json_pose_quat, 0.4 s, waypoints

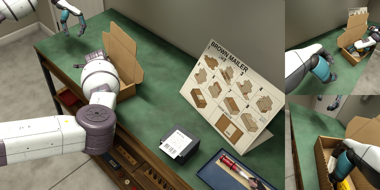R 812 53 863, 1 0 -100, 76 65 1, 82, tips 21 5 153, 30 107 155, 6 107 154. L 836 316 996, -38 -35 -85, -86 48 18, 37, tips 21 -29 153, 30 -87 154, 6 -87 154. Base. Camera 243 -848 1866, 46 50 -73, 73 -69 -1
{"right": {"position": [0.812, 0.053, 0.863], "rotation": [0.004, 0.418, 0.908, 0.003], "gripper": 0.082, "thumb": [0.021, 0.005, 0.153], "index": [0.030, 0.107, 0.155], "middle": [0.006, 0.107, 0.154]}, "left": {"position": [0.836, 0.316, 0.996], "rotation": [0.266, 0.505, -0.820, 0.052], "gripper": 0.037, "thumb": [0.021, -0.029, 0.153], "index": [0.030, -0.087, 0.154], "middle": [0.006, -0.087, 0.154]}, "base": [0.000, 0.000, 0.000]}

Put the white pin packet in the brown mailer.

{"right": {"position": [0.811, 0.053, 0.894], "rotation": [0.005, 0.418, 0.908, 0.004], "gripper": 0.072, "thumb": [0.022, 0.013, 0.153], "index": [0.030, 0.102, 0.155], "middle": [0.006, 0.104, 0.154]}, "left": {"position": [0.837, 0.316, 0.996], "thumb": [0.021, -0.030, 0.153]}, "base": [0.000, 0.000, -0.001]}
